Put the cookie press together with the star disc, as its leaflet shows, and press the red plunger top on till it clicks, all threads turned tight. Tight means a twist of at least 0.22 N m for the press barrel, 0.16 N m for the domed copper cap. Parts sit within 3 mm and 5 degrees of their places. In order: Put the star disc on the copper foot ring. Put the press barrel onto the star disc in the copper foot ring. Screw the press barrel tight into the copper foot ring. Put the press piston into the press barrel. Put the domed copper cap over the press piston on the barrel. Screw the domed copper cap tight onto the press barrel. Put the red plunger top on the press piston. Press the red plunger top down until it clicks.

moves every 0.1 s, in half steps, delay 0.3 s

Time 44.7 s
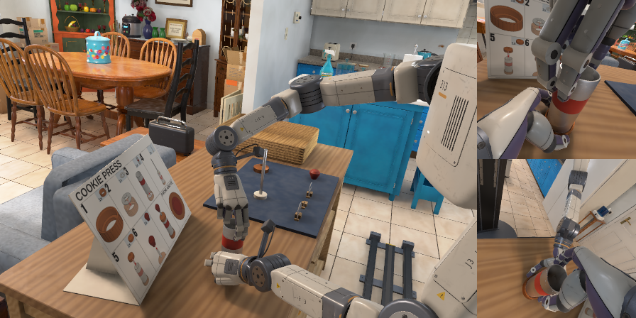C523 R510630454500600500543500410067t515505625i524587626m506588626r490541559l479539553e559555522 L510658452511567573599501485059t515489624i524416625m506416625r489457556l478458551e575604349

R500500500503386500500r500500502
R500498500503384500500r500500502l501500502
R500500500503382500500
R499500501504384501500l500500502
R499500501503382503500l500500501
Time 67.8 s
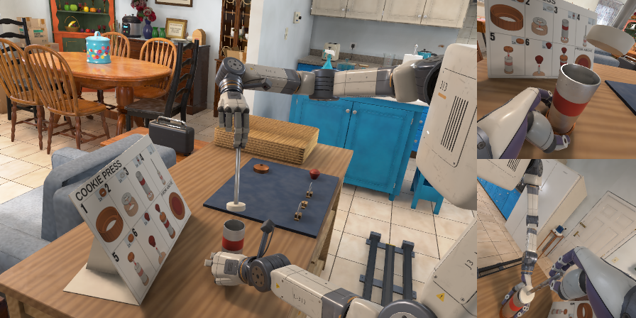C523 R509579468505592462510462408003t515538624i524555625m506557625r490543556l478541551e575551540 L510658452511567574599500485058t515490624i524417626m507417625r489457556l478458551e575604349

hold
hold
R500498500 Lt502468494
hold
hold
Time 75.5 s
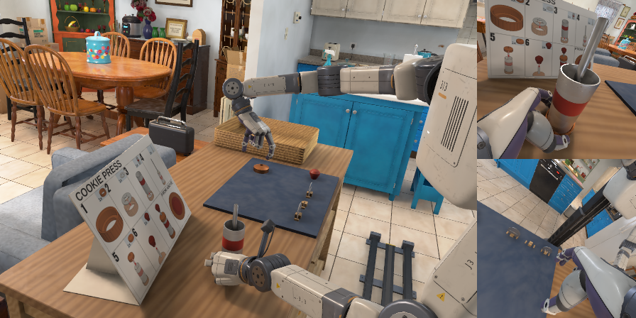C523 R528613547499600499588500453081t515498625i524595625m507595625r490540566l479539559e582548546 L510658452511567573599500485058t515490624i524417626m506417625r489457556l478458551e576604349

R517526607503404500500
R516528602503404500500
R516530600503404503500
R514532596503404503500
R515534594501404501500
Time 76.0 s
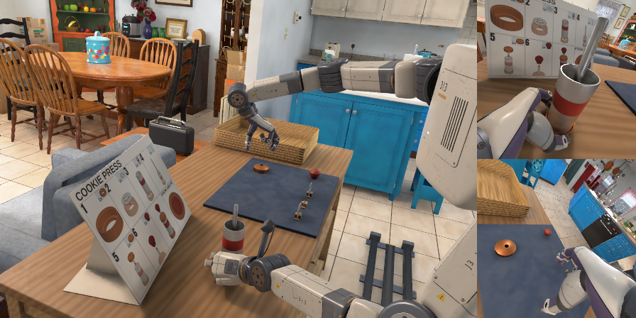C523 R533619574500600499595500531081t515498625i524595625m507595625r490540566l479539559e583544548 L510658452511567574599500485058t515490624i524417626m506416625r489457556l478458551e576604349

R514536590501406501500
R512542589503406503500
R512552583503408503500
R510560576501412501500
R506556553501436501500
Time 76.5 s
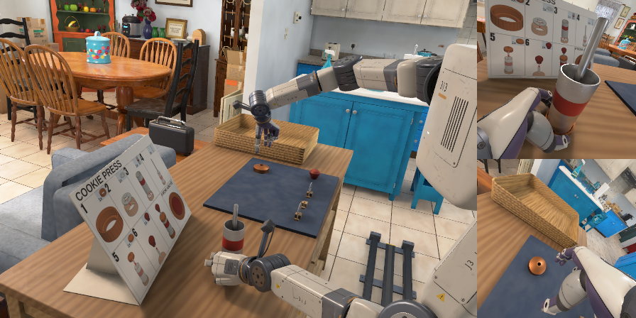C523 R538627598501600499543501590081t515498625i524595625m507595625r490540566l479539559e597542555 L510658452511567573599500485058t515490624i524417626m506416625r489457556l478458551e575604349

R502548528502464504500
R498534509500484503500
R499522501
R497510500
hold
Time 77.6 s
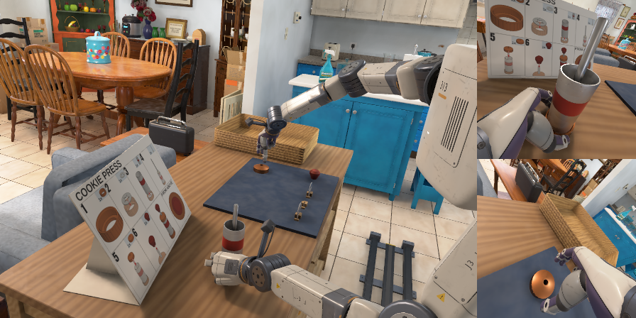C523 R540642613500600500488500599081t515499625i524595625m507595625r490540566l479539559e604546557 L510658452511567574599500485058t515490624i524417626m506416625r489457556l478458551e576604349

R500542500t500499500i500499500m500499500r500501500
R499542499t500503500i500497500m500497500r500500499
R499536499t500499500i500501500m500501500r500500501
R500530500i500501500m500501500
R500520500t500499500i500501500m500501500
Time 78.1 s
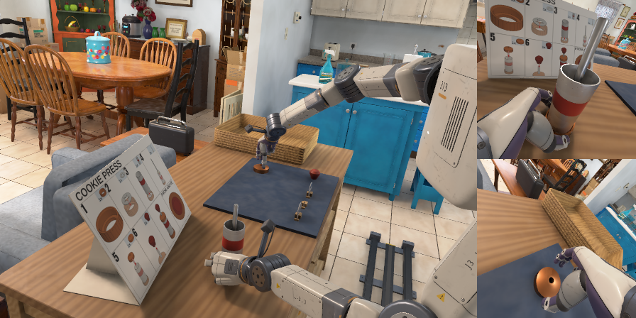C523 R540650612500600500488500599073t515503625i524590625m506591625r490540566l479539559e601551555 L510658452511567573599500485058t515490624i524417626m506416625r489457556l478458551e576604349

R500512500
hold
hold
hold
Rt500510500i500489500m500489500
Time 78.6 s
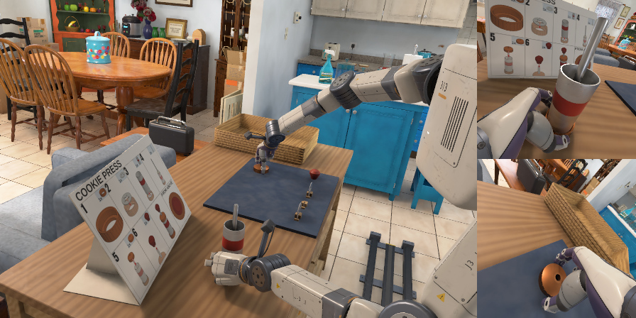C523 R540656612500600500488500599073t515503625i524591625m506591625r490540566l479539559e598555552 L510658452511567573599500485058t515490624i524417626m506416625r489457556l478458551e576604349

hold
Rt500509500i500495500m500495500
Rt500503500i500499500m500498500
Rt501516499i499493500m500493499r500500497l500501498
Rt502527496i499486499m499486497l500500497
R500496500t502531494i499485498m499484496r500500497l501500497
R500488500t502532494i498483498m500482496r500500497l501500498
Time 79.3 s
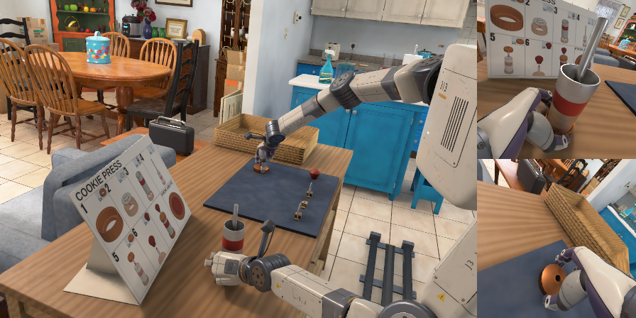C523 R540656612500600500488500599061t515508625i524584625m507584626r490540566l479539559e598556552 L510658452511567573599500485058t515490624i524417626m506416625r489457556l478458551e576604349

R500470497i498482498m500482496r500500497l501501498
R498446490t501530495i498483498r500500497l500500498
R494428471t501528495i499485498m500485497r500500497l500500498
R490418445t501525496i499487498m500487497l500500498
R485422420t501523497i499488499m500488498r500501497l500501498
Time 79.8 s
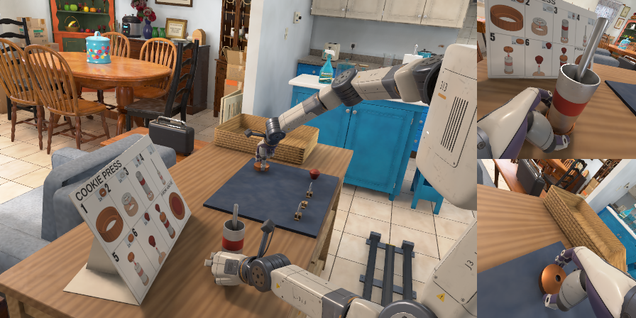C523 R540652612500600500489500599057t516510625i524582626m506583625r490540561l479540555e599553553 L510658452511567573599500485058t515490624i524417626m506417625r489457556l478458551e576604349

R483430407t501522497i499490499m500489498
R480438399t501520498l500501499
R480444396r499501499l500501499
R478450392t501522497e499482501
R480454391t501523497i499489499m500488498r500501499l500501499 Lt504469494i497517498m500513498
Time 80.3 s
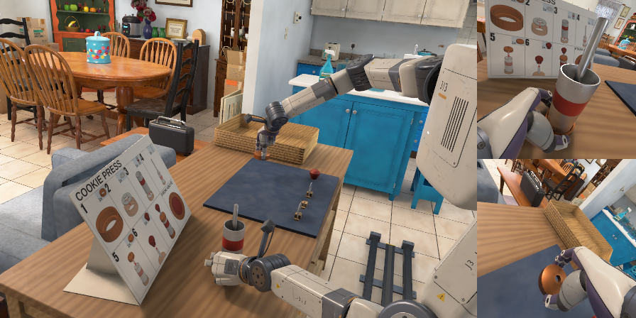C523 R537633595499600501489499599058t515509625i524582625m506583625r490541557l479540552e610541559 L510658452511567574599500485058t515490624i524417626m506416625r489457556l478458551e575604349

R479458388499496499500t501524497r500502499
R479462388499492499500
R478464387499488499500
R478466387499486499500 Lt503467494i499517498m500514498
R478468387499482499500
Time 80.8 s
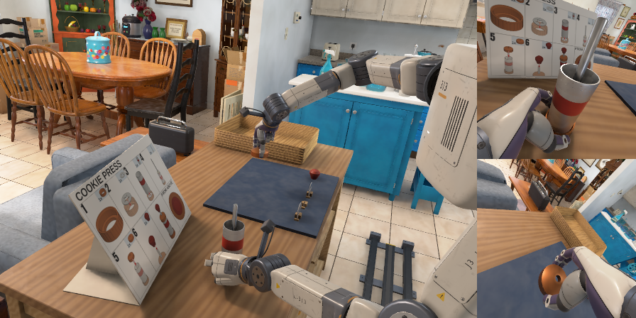C523 R532620568499600501487499599058t515509624i524581625m506583625r490543556l478542551e610538559 L510658452511567574599500485059t516490624i523416626m507417625r489457556l478458551e575604349

R479470388499480499500e455496487
R479470385499478499500
R478472387500476500500
R479474385500474500500
R478476387499472499500 Lt502468494
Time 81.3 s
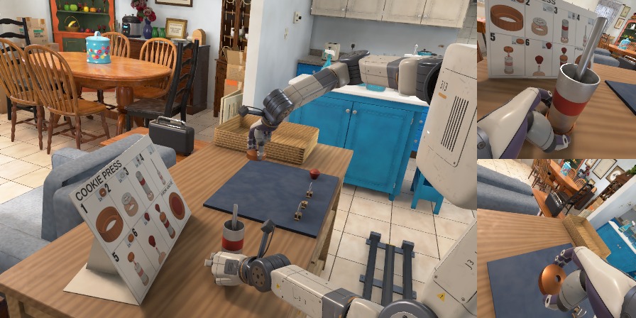C523 R526611539499600500473499596058t515509624i524581625m507583625r490543556l478542551e602538557 L510658452511567573599500485059t516490624i523416626m507417625r489457556l478458551e576604349

R478476387499470499500
R479478385500468500500
R479480382500468500500
R479482385500466500500e434494457
R479484385499464499500
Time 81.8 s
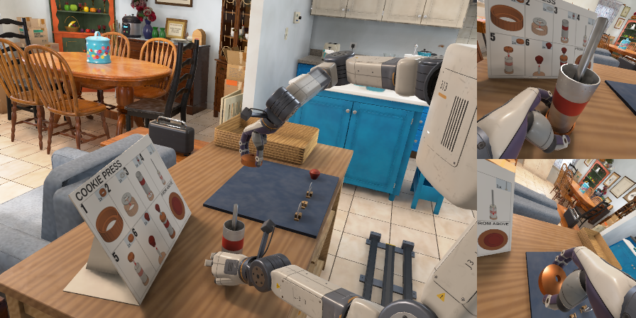C523 R520605510500600500450499587058t515509624i524581625m507583625r490543556l478542551e587538551 L510658452511567573599500485059t516490624i524417626m507417625r489457556l478458551e576604349

R479486385499464499500
R479490382499462499500
R478492384500460500500
R478500387500460500500
R480510391499462501500
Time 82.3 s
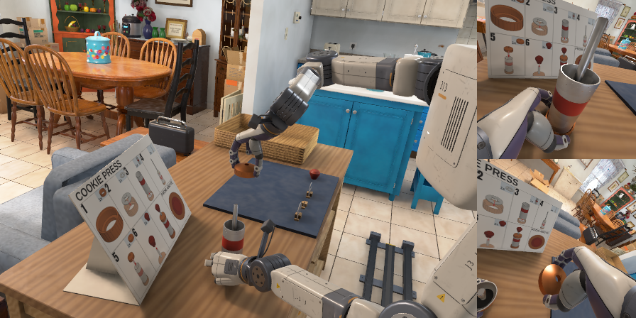C523 R515601481500600500426500568058t515509624i524581625m507583625r490543556l478542551e570538539 L510658452511567573599500485059t515490624i524417626m507417625r489457556l478458551e576604349

R485520414499470501500
R491522449500482500500
R496522480500492500500
R498518496
R500512500
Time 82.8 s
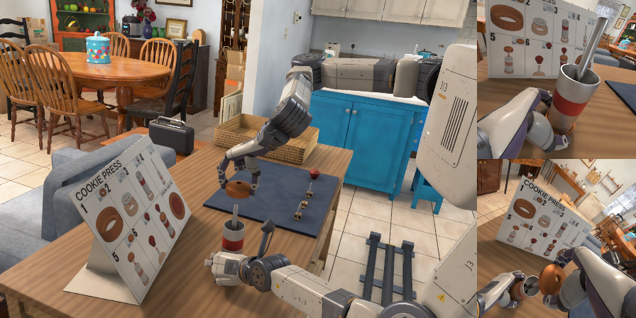C523 R510603455500600501409500542058t515509624i524581625m507583625r490543556l478542551e557540524 L510658452511567574599500485059t515490624i524417626m507417625r489457556l478458551e576604349

hold
hold
hold
hold
hold
hold
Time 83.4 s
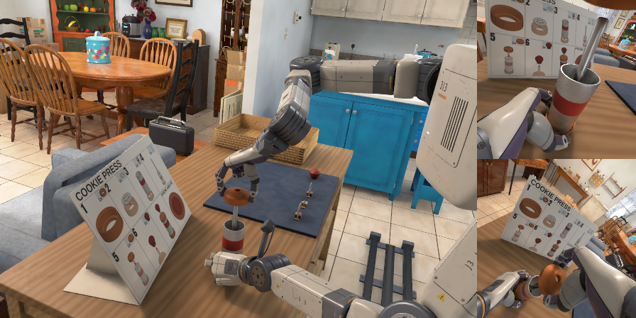C523 R510606454500600500408500540058t515509624i524581625m507583625r490543556l478542551e556541522 L510658452511567573599500485059t515490624i524417626m507417625r489457556l478458551e576604349

hold
R500504500
R500510500
R499522499
R499530499497500500500
R500542500
R500548500t502524497
R500550500
R500550500
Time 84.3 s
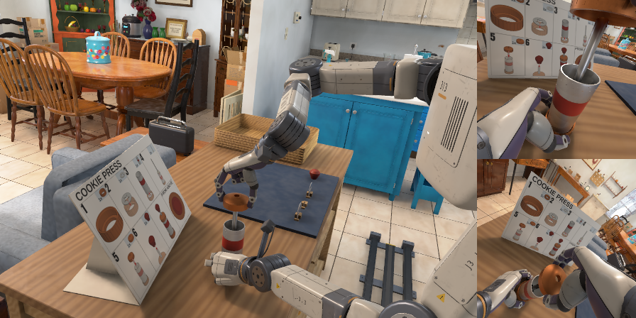C523 R509610453500600499408500540058t515509624i524581625m507583625r490543556l478542551e556543522 L510658452511567573599500485059t515490624i524417626m507417625r489457556l478458551e576604349

R500546500
R500540500
R500528500
R500518500
Lt501468494i499516498
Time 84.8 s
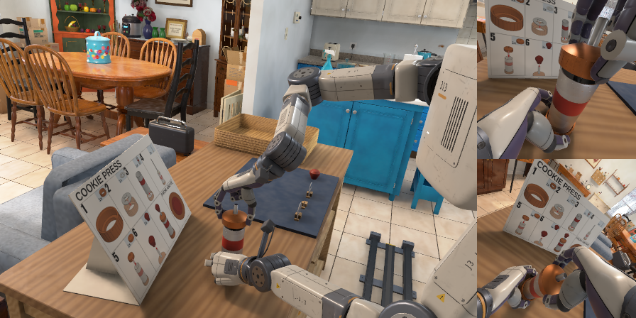C523 R509623453500600499408500540058t515509624i524581625m507583625r490543556l478542551e556550520 L510658452511567573599500485059t515490624i524417626m507417625r489457556l478458551e576604349

R500502500
hold
hold
R499502501500520500500
R499502501500546500500
R499502499500576500500
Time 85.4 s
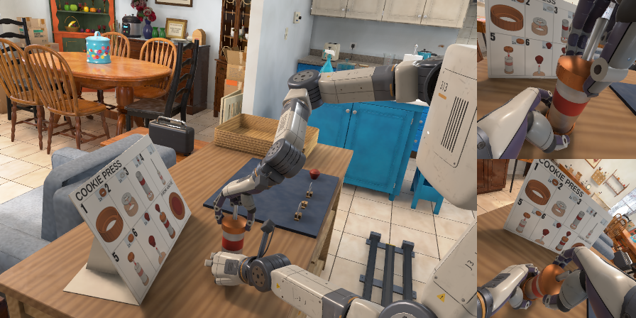C523 R510626453499600499408500540058t515509624i524581625m507583625r490543556l478542551e556552520 L510658452511567573599500485059t515490624i524417626m507416625r489457556l478458551e576604349

R499502499501596499500e464504423
R500504500500608497500e458480415
R499502501501608499500e461468417
R500502500500612500500e470478422
R500502500500612500500e478482432
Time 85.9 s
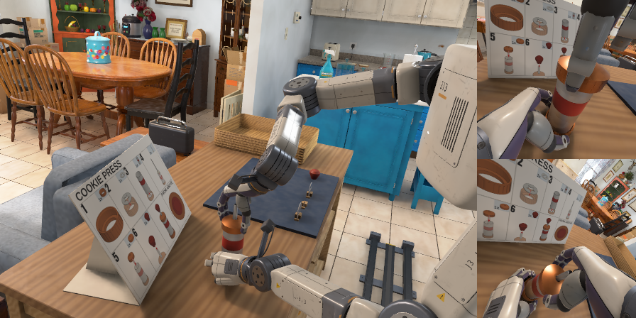C523 R509626454499600500444500583058t515509624i524581625m507583625r490543556l478542551e552555510 L510658452511567573599500485059t514490624i524416626m507416625r489457556l478458551e575604349

R500502500499610499500e482486442 Lt503469494
R500502500499610499500e490494457
R500502500499610499500
R500502500499612499500e499508483
R500502500499610499500t503523497i498488498
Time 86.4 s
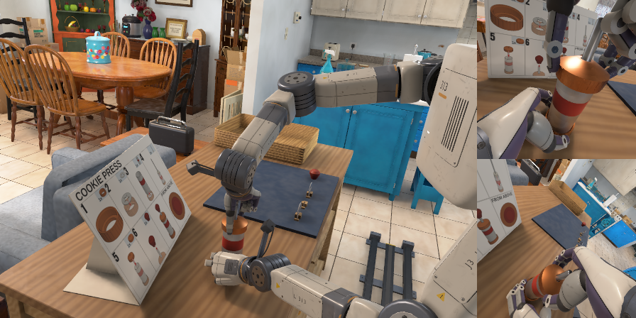C523 R510626454499600501536500593058t515509624i524581625m507583625r490543556l478542551e545549492 L510658452511567573599500485059t514490624i524416626m507416625r489457556l478458551e575604349

R499502499499610501500
R499504501499610501500
R499504501499610501500
R499502501499610501500
R499502501499610501500
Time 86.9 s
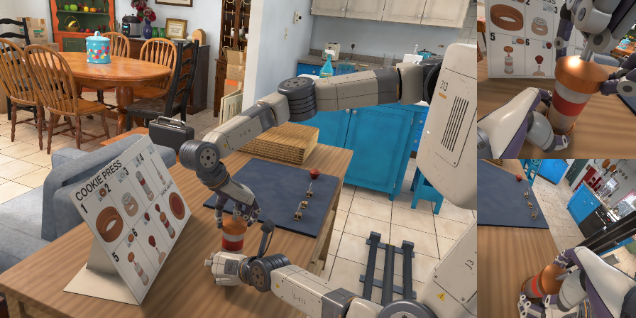C523 R510626454500600501597500524058t516509624i524582625m507583625r490543556l478542551e545552489 L510658452511567573599500485059t515490624i524416626m507416625r489457556l478458551e575604349

R499504501499610501500
R499504501499608501500
R499502501499608501500
R499502501499610501500
R497502500499610501500t500524497
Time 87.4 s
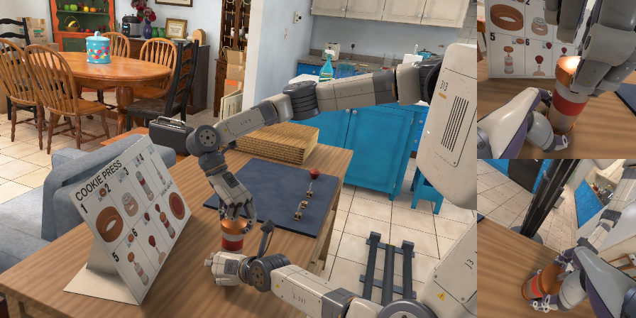C523 R510626453501600501575500434058t516509624i524582625m507583625r490543556l478542551e552557507 L510658452511567573599500485059t515490624i524416626m507416625r489457556l478458551e575604349

R499502501497604503500
R500502500497582503500
R500502500499556501500
R499502499499530501500 Lt504469494
hold
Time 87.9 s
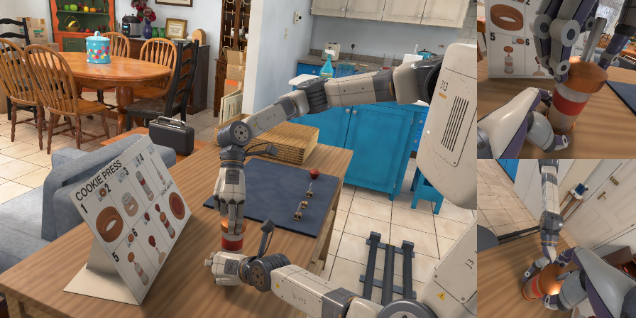C523 R510626453501600500492500400058t516509624i524582625m507583625r490543556l478542551e565557529 L510658452511567573599500485059t515490624i524416626m507416625r489457556l478458551e575604349

hold
hold
R499502501500498500500t500512500i499494500m500494499
R499502501501492501500t501500500i500499500m500499500
R500502500500476500500t500498500i500502500m500502500
R500502500500456500500t500497500i500504500m500504500
